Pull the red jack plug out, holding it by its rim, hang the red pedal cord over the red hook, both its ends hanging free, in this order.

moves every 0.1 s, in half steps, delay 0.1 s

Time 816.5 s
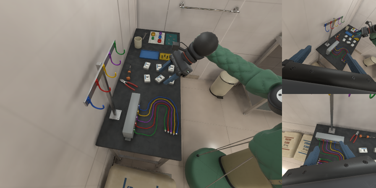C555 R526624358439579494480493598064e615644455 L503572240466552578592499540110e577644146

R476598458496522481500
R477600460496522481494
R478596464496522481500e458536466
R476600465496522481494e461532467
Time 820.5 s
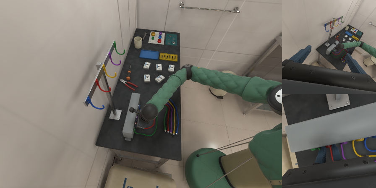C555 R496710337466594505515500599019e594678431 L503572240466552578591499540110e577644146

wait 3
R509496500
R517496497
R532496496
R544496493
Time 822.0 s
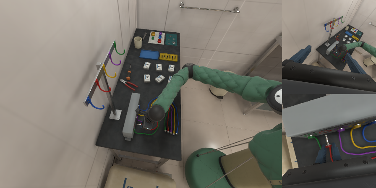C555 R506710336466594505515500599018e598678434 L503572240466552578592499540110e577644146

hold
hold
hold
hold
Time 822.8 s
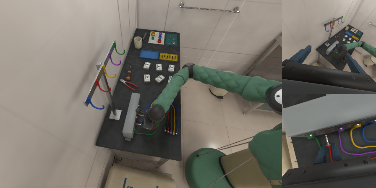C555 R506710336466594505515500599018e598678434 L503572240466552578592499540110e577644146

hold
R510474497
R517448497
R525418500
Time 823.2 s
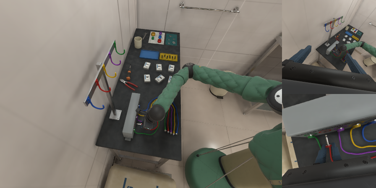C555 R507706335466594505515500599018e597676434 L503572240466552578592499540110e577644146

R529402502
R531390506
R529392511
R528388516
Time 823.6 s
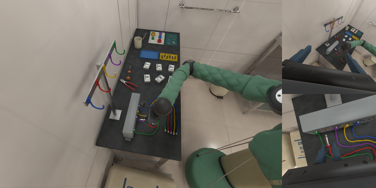C555 R512686336466594505515500599018e595669436 L503572240466552578592500540110e577644146

R527390519e487444514
R524392523e490430519
R523394521e489440513
R523390521
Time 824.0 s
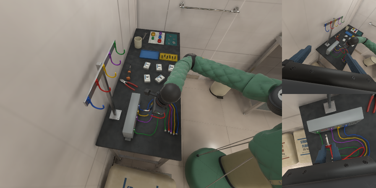C555 R517664341466594505515500599018e594655441 L503572240466552578592499540110e577644146

R521392518
R520388514
R518390511
R516392505e469460485
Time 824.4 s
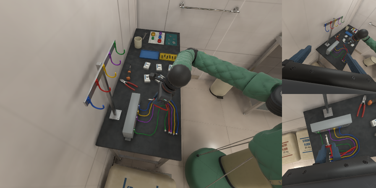C555 R521641345466594505515500599018e591647440 L503572240466552578591500540110e577644146

R516400500e474440491
R513406495501500502500e483422498
R511408491e485418497
R507408489e484420493 Le495502507
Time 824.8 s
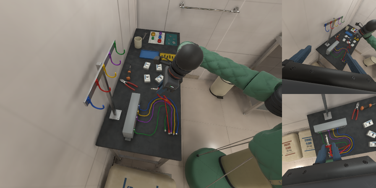C555 R524620345466594506515500599018e587630440 L503572240466552578591499540110e578643146

R504414486e482426489 Le495504507
R500412484e481424483
R498408480e483420482
R492406477e482416476
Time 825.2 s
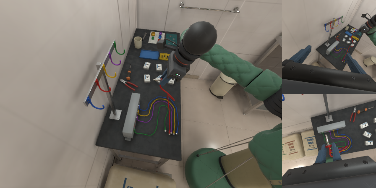C555 R524602343466594506515500599018e585613438 L503572240466552578591499540110e578643146

R485402474499500503500e477418467 L505496497
R473400469500500504500e472420458
R462402466e471420452
R450408464502498503500e477414451
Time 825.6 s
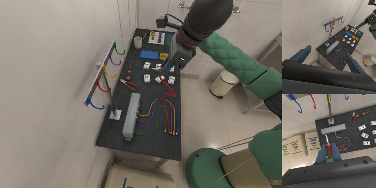C555 R519582337465593506515500599018e581595430 L503572240466552578591500540110e578644146

R441412465500500504500e486404451
R436418465501500506500e495398450
R435428466e498402448
R427432465501500506500e499404441
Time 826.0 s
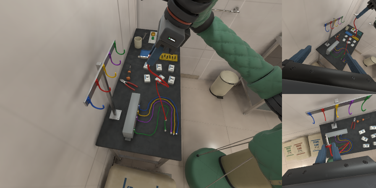C555 R505565330463593506515499599018e581573421 L503572240466552578592499540110e578643146

R424436467e498410435
R429444469498500505500e483436434
R436454472498500505500e471466436
R443464477500500504500
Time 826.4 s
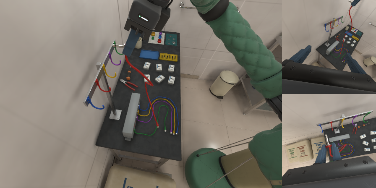C555 R490552324461592506515500599018e580558409 L503572240466552578591499540110e577643146

R451466479
R462470482502498503500
R472478484
R481482488
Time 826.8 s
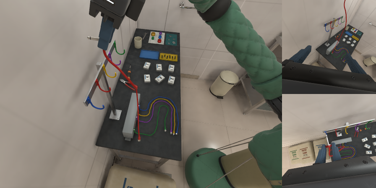C555 R479546320459591506515500599018e576554401 L503572240466552578592499540110e577643146

R488486491
hold
R501496497
hold
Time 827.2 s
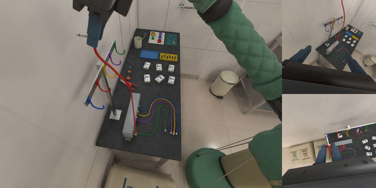C555 R476545319459591507515500599018e575554398 L503572240466552578591500540110e577643146

hold
hold
hold
R505496497
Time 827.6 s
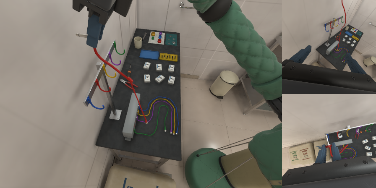C555 R476545319459591506515500599018e575554398 L503572240466552578592500540110e577643146

R507496496
hold
hold
hold
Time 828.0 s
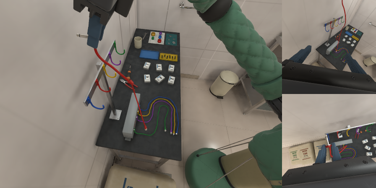C555 R477545318459591506515500599018e575554398 L503572240466552578591499540110e577643146

hold
hold
hold
hold
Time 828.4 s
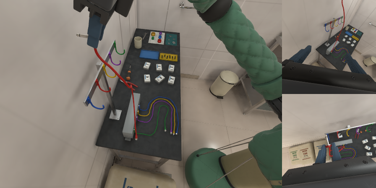C555 R477545318459591506515500599018e575554398 L503572240466552578592499540110e577643146

hold
hold
hold
hold
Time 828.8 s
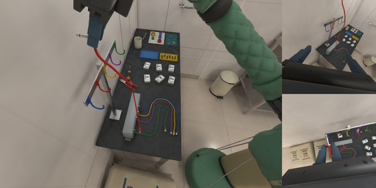C555 R477545318459591506515500599018e575554398 L503572240466552578592499540110e577643146

hold
hold
hold
hold
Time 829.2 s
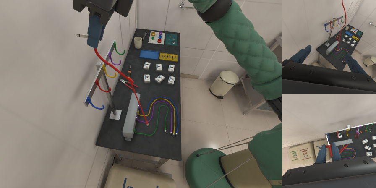C555 R477545318459591506515500599018e575554398 L503572240466552578592499540110e577643146

hold
hold
hold
hold
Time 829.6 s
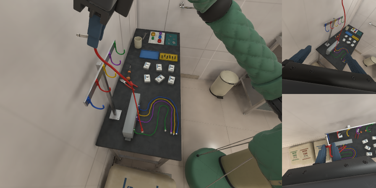C555 R477545318459591506515500599018e575554398 L503572240466552578592499540110e577643146

hold
hold
hold
hold
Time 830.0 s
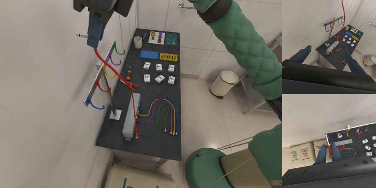C555 R477545318459591506515500599018e575554398 L503572240466552578592499540110e577643146

hold
hold
hold
hold
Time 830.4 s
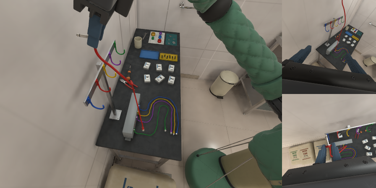C555 R477545318459591506515500599018e575554398 L503572240466552578592499540110e577643146

hold
hold
hold
hold
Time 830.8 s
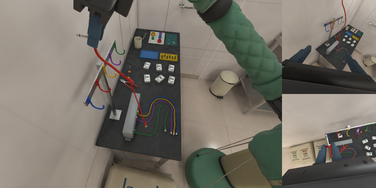C555 R477545318459591506515500599018e575554398 L503572240466552578592499540110e577643146

hold
hold
hold
hold
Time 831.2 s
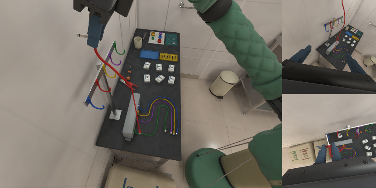C555 R477545318459591506515500599018e575554398 L503572240466552578592499540110e577643146

hold
hold
hold
hold
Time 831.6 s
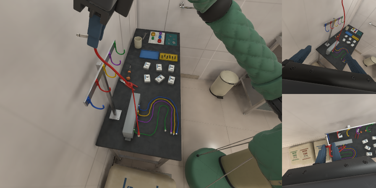C555 R477545318459591506515500599018e575554398 L503572240466552578592499540110e577643146

hold
hold
hold
hold
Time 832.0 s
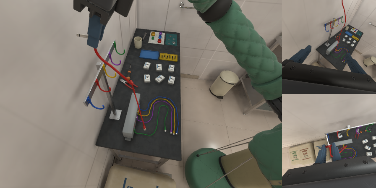C555 R477545318459591506515500599018e575554398 L503572240466552578592499540110e577643146

hold
hold
hold
hold
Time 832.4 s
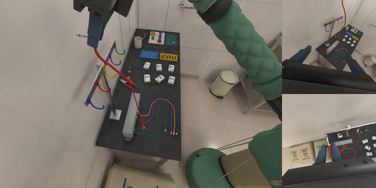C555 R477545318459591506515500599018e575554398 L503572240466552578592499540110e577643146

R487496498
R469496499500502500500
R452500500
R440500499
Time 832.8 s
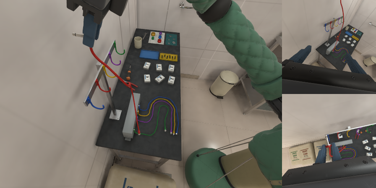C555 R473545319459591507515500599018e574554396 L504572240466552578591500540110e577643146

R433500499499500503500
R435502498
R441506497
R449508492
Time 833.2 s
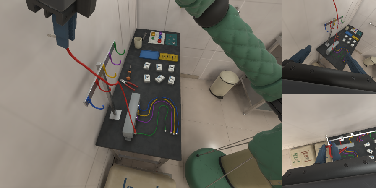C555 R457546319459591506515500599018e567555386 L503572240466552578591499540110e577643146

R463514487
R474522478e473510456
R488530470
R503534464
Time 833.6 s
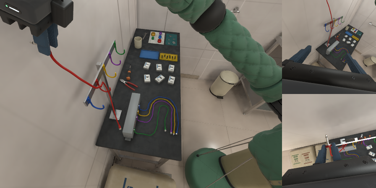C555 R449550317458591506515500599018e565555382 L503572240466552578592499540110e577643146

R514538460
R524540457
R535540453499498498500
R546540451499496498500
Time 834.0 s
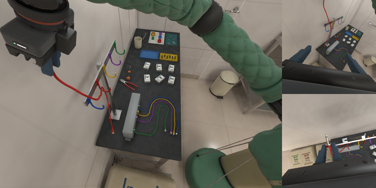C555 R451558309458590506515500599018e563558382 L503572240466552578592499540110e577643146

R558538451501494497500
R568540450501494497500
R570548449498492497500
R569558452498492497500
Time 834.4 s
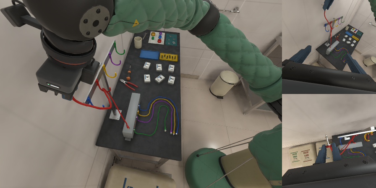C555 R464569297458591505511500599018e563562388 L503572240466552578592499540110e577643146

R564572455500492496500e488530507
R559580458501490497500e487530505
R551588464501490497500e485536506
R545590470498490497500
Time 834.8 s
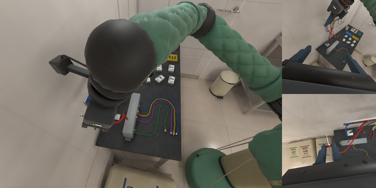C555 R476585288459591502505500600018e563567392 L503572240466552578592499540110e577643146

R543594478498490497500
R539594487499490498500
R534598495500490500500
R531600501500490500500e490550519
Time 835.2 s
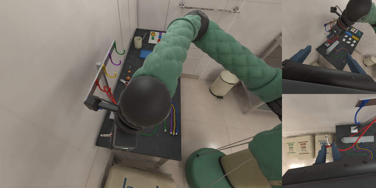C555 R484606284460592499497500600018e562577398 L503572240466552578592499540110e577643146

R527600508500488500500e495548524
R522598515498488501500
R516598521499490503500
R510602526500490504500
